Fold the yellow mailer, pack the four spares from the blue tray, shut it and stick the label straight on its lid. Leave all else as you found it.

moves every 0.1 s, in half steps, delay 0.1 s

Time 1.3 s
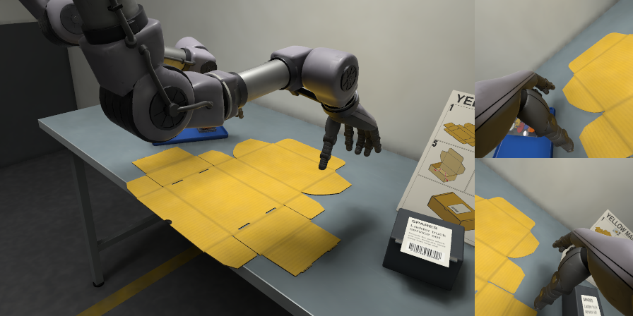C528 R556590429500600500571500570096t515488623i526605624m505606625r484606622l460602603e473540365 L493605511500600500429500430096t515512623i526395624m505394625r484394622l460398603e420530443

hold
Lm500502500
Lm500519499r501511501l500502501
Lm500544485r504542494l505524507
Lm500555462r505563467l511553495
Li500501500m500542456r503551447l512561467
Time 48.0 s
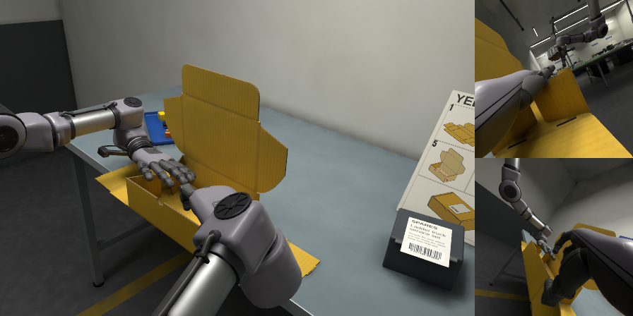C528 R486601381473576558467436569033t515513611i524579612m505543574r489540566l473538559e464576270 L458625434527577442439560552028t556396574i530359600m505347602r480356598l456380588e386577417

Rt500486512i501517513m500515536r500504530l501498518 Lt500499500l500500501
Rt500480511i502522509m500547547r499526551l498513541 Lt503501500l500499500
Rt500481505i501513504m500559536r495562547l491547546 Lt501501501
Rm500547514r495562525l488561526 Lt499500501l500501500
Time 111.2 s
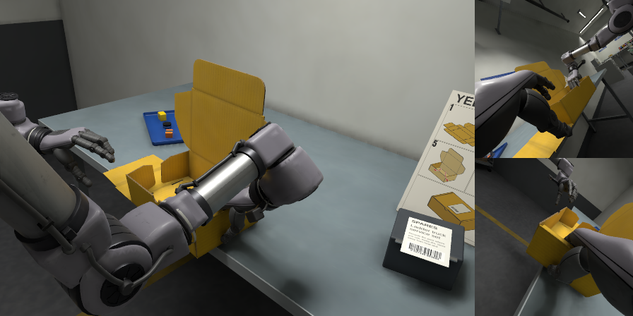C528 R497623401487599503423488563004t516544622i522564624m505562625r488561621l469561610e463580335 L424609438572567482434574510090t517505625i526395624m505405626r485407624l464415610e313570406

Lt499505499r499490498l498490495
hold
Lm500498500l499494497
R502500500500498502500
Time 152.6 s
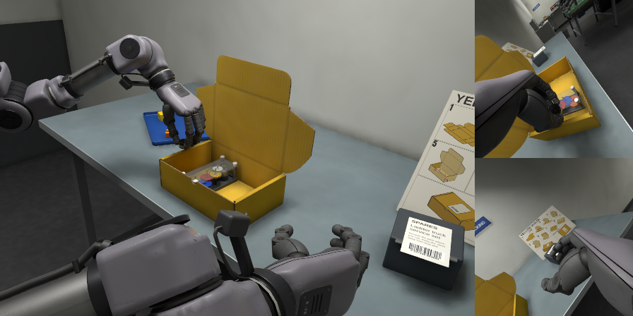C528 R526575345507527596600503492047t515516625i523578625m505578625r486578622l465579610e416575295 L474600454506600496418508556020t515471624i522438625m505435626r488443621l469441610e380581449

L574504390500518502500
L574510404500514500500
L568522424500508500500
L552546448
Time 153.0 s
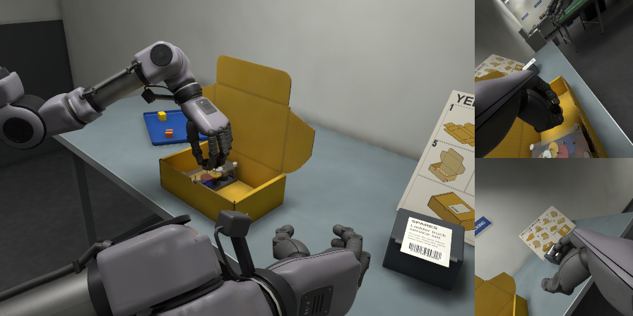C528 R526575345507527596600503492047t515516625i523578625m505578625r486578622l465579610e416575295 L489602433505600495424507565020t515471624i522438625m505435626r488443621l469441610e398576428

L534568470
L516580488
L504578500
L498562504
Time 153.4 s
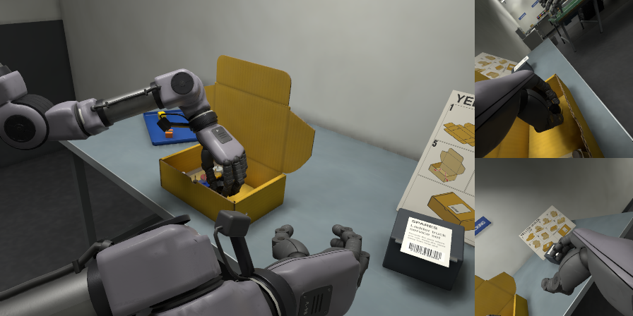C528 R526575345507527596600503492047t515516625i523578625m505578625r486578622l465579610e416575295 L494617429505600495424507565020t515471624i522438625m505435626r488443621l469441610e400575425

L498540502
L500522500
L500510502t501489497i500506498m500506498
L500504502t500496499i500502499m500502499
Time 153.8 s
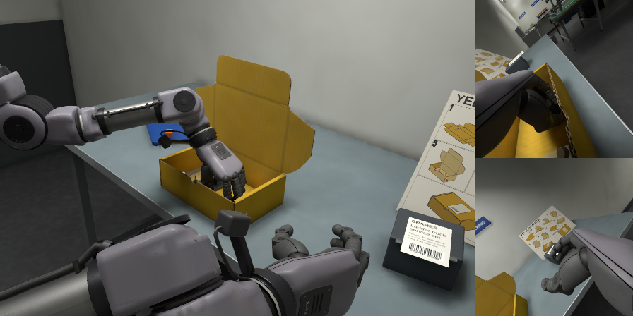C528 R526575345507527596600503492047t515516625i523578625m505578625r486578622l465579610e416575295 L494623429505600495424507565020t515472624i522438625m505435626r488443621l469441610e399576426

Lt500501500i500499500m500499500
Lr500499500l500499500
Li500499500m500499500r500498500l500498500
Lt500501500i500499500m500499500
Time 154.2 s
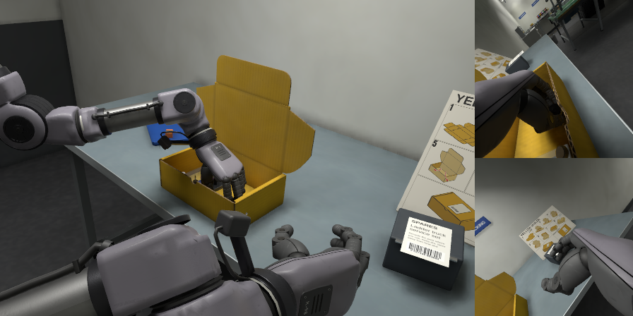C528 R526575345507527596600503492047t515516625i523578625m505578625r486578622l465579610e416575295 L494623429505600495424507565023t515473624i522436626m505434626r488442621l469440610e399576426

Lt500503500i500497500m500497500r500496500l499496500
Lt500507500i501492500m500494500r499491500l499493500
Lt500508500i501489500m500492500r499487500l497487500
Lm500494499r499489500l498488500
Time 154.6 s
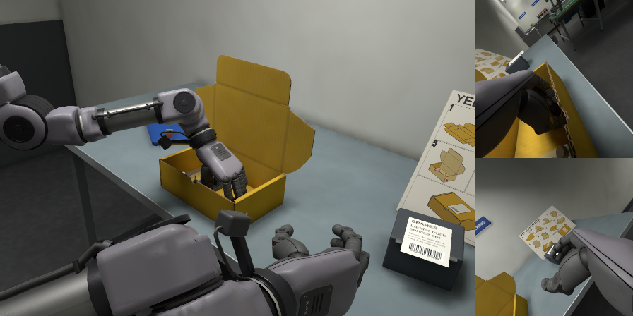C528 R526575345507527596600503492047t515516625i523578625m505578625r486578622l465579610e416575295 L494623429505600495424507565036t515479624i523429626m505428626r487433621l468432610e399576426

Lr499491500l498491500
Lt500501500i500499500
hold
hold
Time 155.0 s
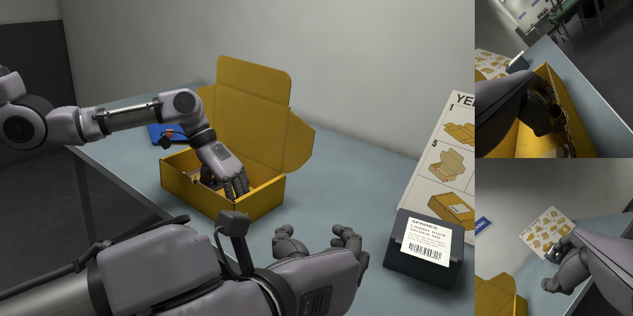C528 R526575345507527596600503492047t515516625i523578625m505578625r486578622l465579610e416575295 L494623429505600495424507565042t515482624i523425626m505425625r487424621l466424610e399576426

hold
L500488500
L500470500
L500436500
L496410502
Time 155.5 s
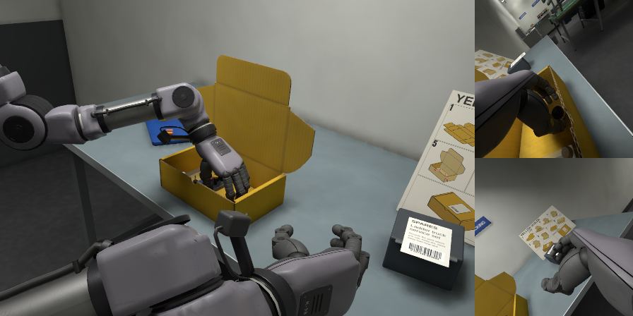C528 R526575345507527596600503492047t515516625i523578625m505578625r486578622l465579610e416575295 L494616429505600495424507565042t515482624i523425626m505425625r487424621l466424610e399576425

L482406514
L460422532
L438456560500494500500
L424482584500486500500
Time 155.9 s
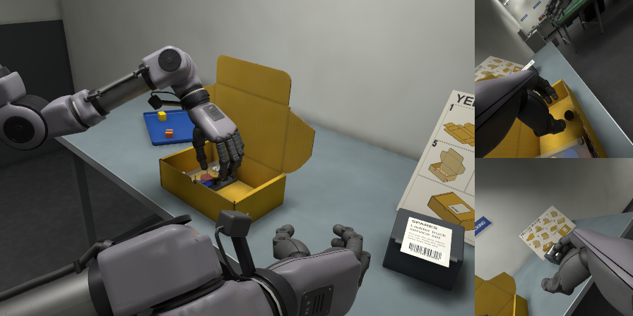C528 R526575345507527596600503492047t515516625i523578625m505578625r486578622l465579610e416575295 L487600436506600495423508563042t515482624i523425626m505425625r487424621l466424610e395578430

L422498596500478500500
L424500600500474500500
L426500602498472500500
L428500604498470500500
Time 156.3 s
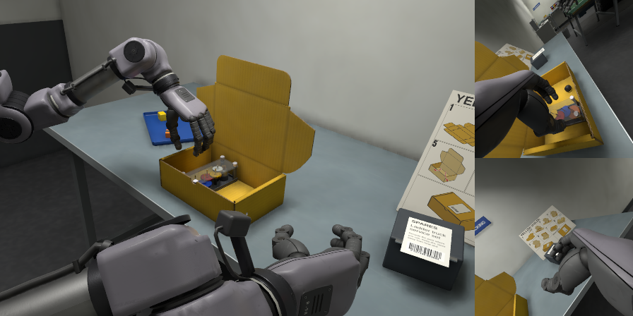C528 R526575345507527596600503492047t515516625i523578625m505578625r486578622l465579610e416575295 L470599457507600496413508548042t515482624i523425626m505425625r487424621l466424610e374581452

L430500606500470500500
L434500606500470500500
L438502610498470500500
L444502612500472500500
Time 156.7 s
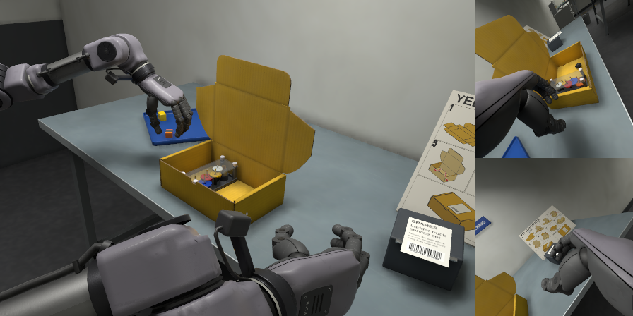C528 R526575345507527596600503492047t515516625i523578625m505578625r486578622l465579610e416575295 L456599480508600497404508527042t515482624i523425626m505425625r487424621l466424610e350569479

L454506616500474500500
L464510620500476500500
L476516622500478500500
L486520622502480500500
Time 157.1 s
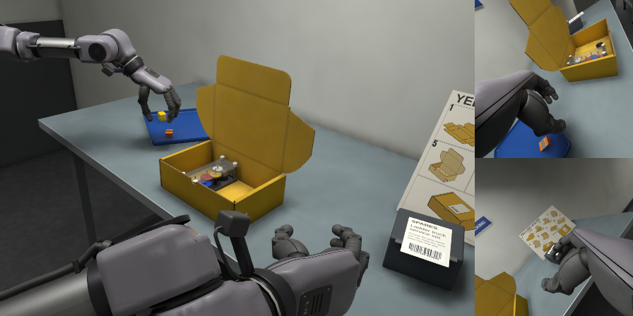C528 R526575345507527596600503492047t515516625i523578625m505578625r486578622l465579610e416575295 L448602506508600498401508509042t515482624i523425626m505425625r487424621l466424610e340548498

L494524624502480502500
L500524616502482502500
L502516568502488502500
L500506522
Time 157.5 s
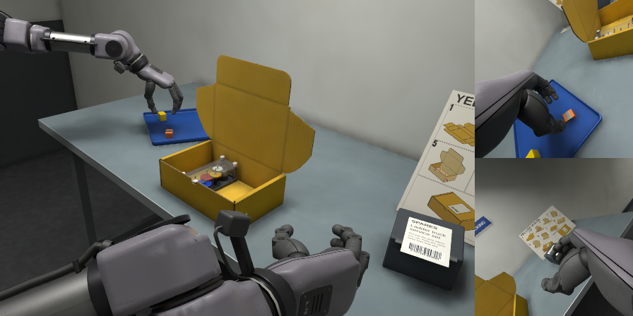C528 R526575345507527596600503492047t515516625i523578625m505578625r486578622l465579610e416575295 L447606528507600500400507497042t515482624i523425626m505425625r487424621l466424610e345547499

hold
hold
hold
hold
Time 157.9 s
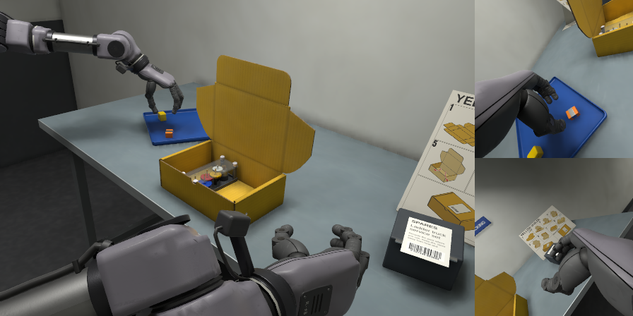C528 R526575345507527596600503492047t515516625i523578625m505578625r486578622l465579610e416575295 L447606529507600500400507496042t515482624i523425626m505425625r487424621l466424610e345547499

hold
L502500498
L502500498
hold
hold
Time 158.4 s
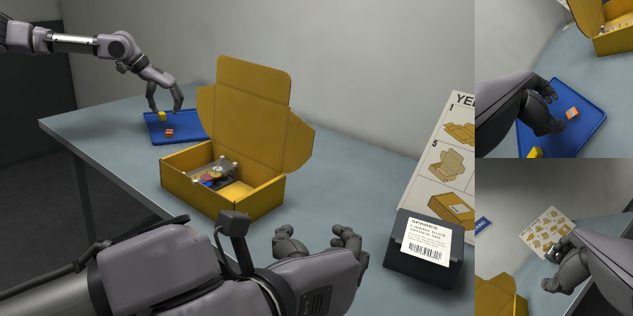C528 R526575345507527596600503492047t515516625i523578625m505578625r486578622l465579610e416575295 L447606528507600500400507496042t515482624i523425626m505425625r487424621l466424610e345547499

L510528488500494500500
L518556478500490500500
L516566480498492498500
L506560492t500497500i500502500m500501500r500501500
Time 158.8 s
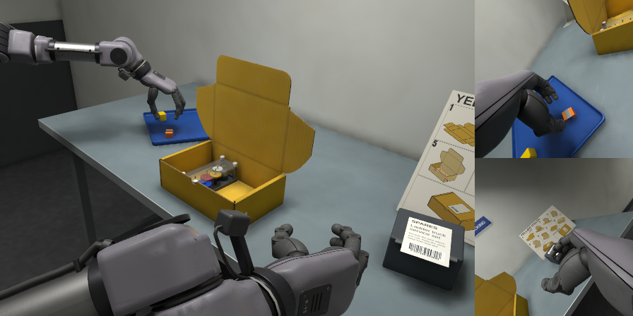C528 R526575345507527596600503492047t515516625i523578625m505578625r486578622l465579610e416575295 L450614525507600500401507492042t515482624i523425626m505425625r487424621l466424610e349558491

L500546502t500494500i500505500m500504500r500505500l501503500
L500534500i499505500
L500518500t500495500i500505500m500504500r500504500
L500508500t500499500i500501500m500500501r500503500l501504500
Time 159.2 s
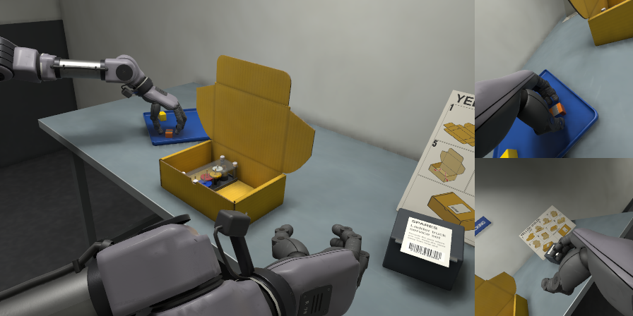C528 R526575345507527596600503492047t515516625i523578625m505578625r486578622l465579610e416575295 L450623525507600500401507491033t515477624i523429626m505428625r487429621l466426610e351562487

Lt501494499i500504499m500501500
Lt500499500i500501500m500502500l500500499
Lt500497499i500503499m500502499r500503500l500502500
Lt500493498i500504499m500503499r500505500l501505500
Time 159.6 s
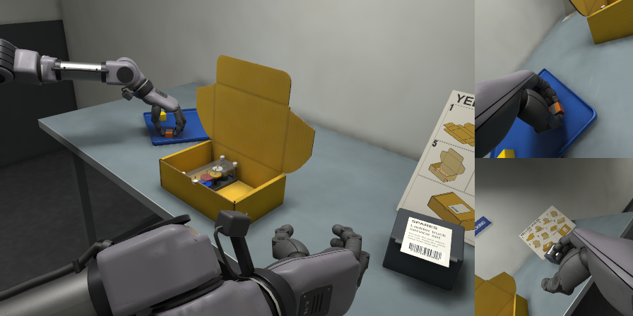C528 R526575345507527596600503492047t515516625i523578625m505578625r486578622l465579610e416575295 L450623525507600500401507491027t515473624i522432625m505430625r487432621l467429609e351562487

Lt501487496i499508498m500504499r500505500l502507500
Lt501488497
L500498500i500506499
L500488500i499507498r500501500l500501500
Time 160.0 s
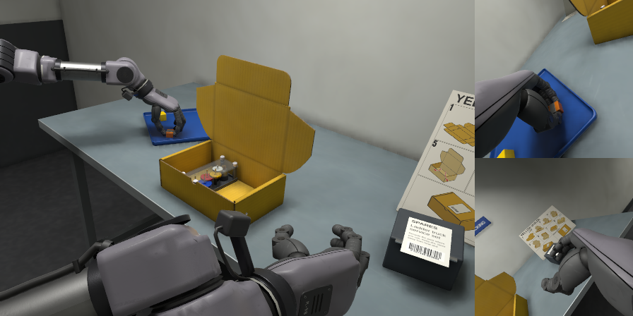C528 R526575345507527596600503492047t515516625i523578625m505578625r486578622l465579610e416575295 L450623525507600500401507491018t515467622i522435625m505433624r488436621l468435609e351562487

L500474500t501491498i499508498m500503499r500502500l500502500
L500456502
L500438502
L500430502t502490497i499508498m500503499r500501500l500501500
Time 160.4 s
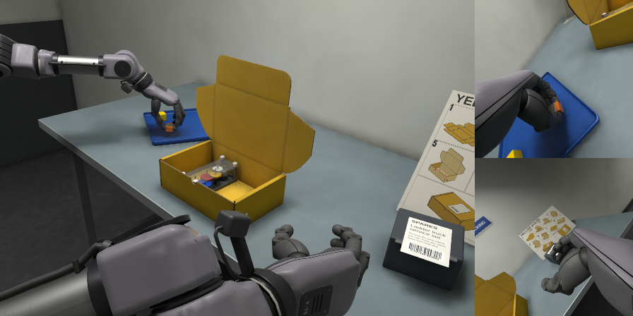C528 R526575345507527596600503492047t515516625i523578625m505578625r486578622l465579610e416575295 L450614525507600500401507491018t515468623i522435625m505433624r488438621l469437609e348557492

L500434500500500502500
L500458498l500501500
hold
hold
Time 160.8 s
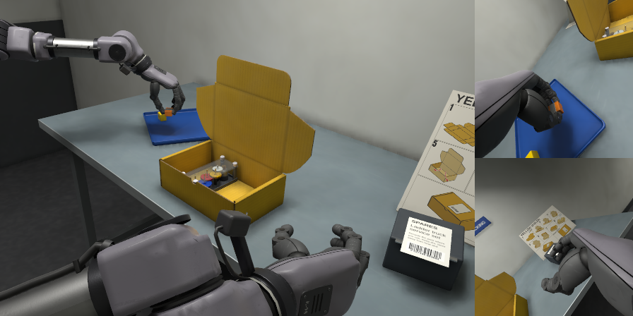C528 R526575345507527596600503492047t515516625i523578625m505578625r486578622l465579610e416575295 L450605525506600501401507491018t515467623i522436625m505433624r488439621l469438609e346551496

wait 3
L500500502
hold
L500498502
hold
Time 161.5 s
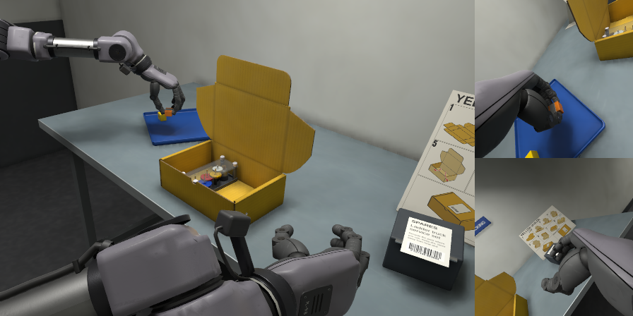C528 R526575345507527596600503492047t515516625i523578625m505578625r486578622l465579610e416575295 L450605525507600500401507491018t515467623i522436625m505433624r488439621l469438609e346551497

hold
hold
L500490448500508498500
L500480398500518498500
L506478374500522498500
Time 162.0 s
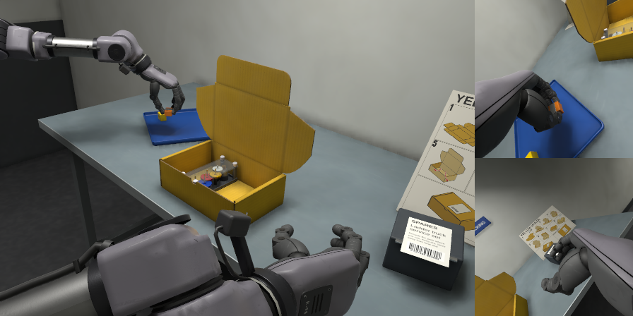C528 R526575345507527596600503492047t515516625i523578625m505578625r486578622l465579610e416575295 L450604518508600500400508496018t515467623i522436625m505433624r488439621l469438609e343551496

L516480378498522498500
L532482378498526498500
L542488384500528500500
L558494386500530500500
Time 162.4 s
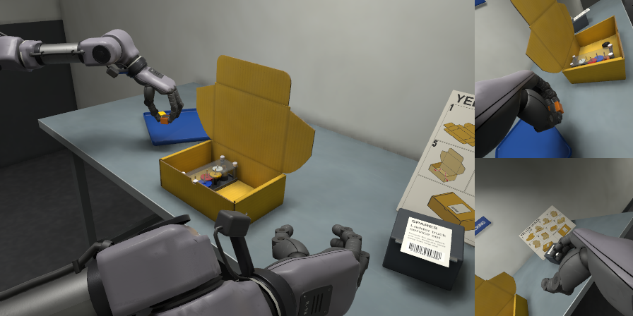C528 R526575345507527596600503492047t515516625i523578625m505578625r486578622l465579610e416575295 L454600492509600499401509513018t515467623i522436625m505433624r488439621l469438609e348566483

L568498392500532500500
L574500398500532502500
L578500398500534502500
L580500400500534502500
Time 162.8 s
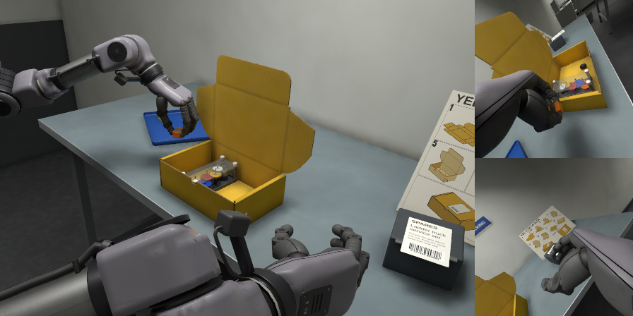C528 R526575345507527596600503492047t515516625i523578625m505578625r486578622l465579610e416575295 L469600469508600497407508536018t515467623i522436625m505433624r488439621l469438609e372579459

L582500402500534500500
L584500404500532500500
L582502408500528502500
L578512416500520502500
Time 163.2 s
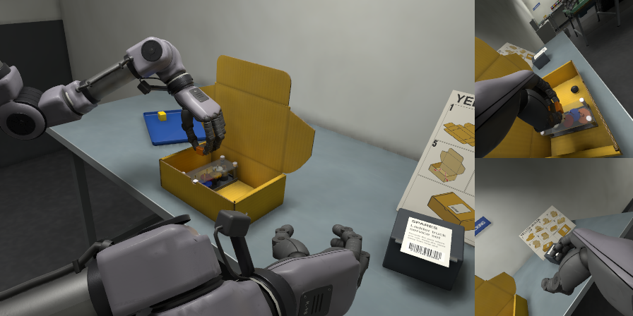C528 R526575345507527596600503492047t515516625i523578625m505578625r486578622l465579610e416575295 L486600448506600496418507557018t515467623i522436625m505433624r488439621l469438609e396577438

L570524430500510500500
L550548456502504498500
L530568478
L512578492
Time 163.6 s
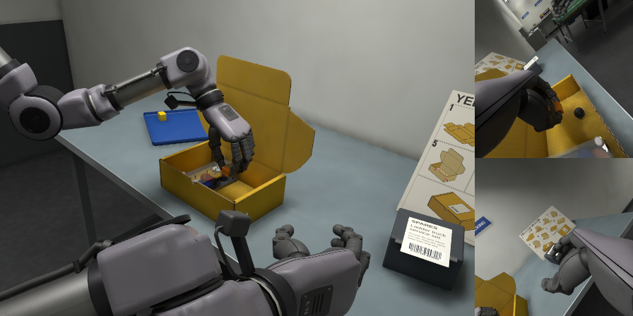C528 R526575345507527596600503492047t515516625i523578625m505578625r486578622l465579610e416575295 L499607435505600496423507564018t515467623i522436625m505433624r488439621l469438609e405572429

L502574500
L498558504
L498538504
L500520502t503490497i499509498m500503500
